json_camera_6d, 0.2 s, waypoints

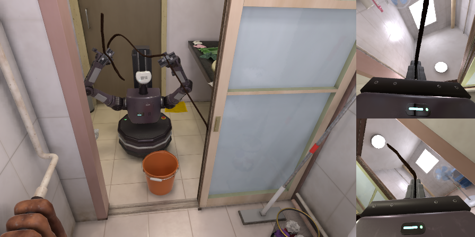R -429 -378 1364, 30 14 -95, -60 80 -7, 4. L -67 -338 1278, -4 16 -99, 88 -46 -11, 4. Camera 1556, 4 -83 -56
{"right": {"position": [-0.429, -0.378, 1.364], "rotation": [-0.742, -0.590, -0.319, -0.602, 0.795, -0.071], "gripper": 0.004}, "left": {"position": [-0.067, -0.338, 1.278], "rotation": [0.471, 0.874, 0.122, 0.881, -0.458, -0.115], "gripper": 0.004}}

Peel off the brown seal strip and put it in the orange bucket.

{"right": {"position": [-0.429, -0.379, 1.364], "rotation": [-0.743, -0.589, -0.319, -0.600, 0.796, -0.072], "gripper": 0.000}, "left": {"position": [-0.068, -0.339, 1.278], "rotation": [0.469, 0.875, 0.119, 0.882, -0.457, -0.117], "gripper": 0.000}}
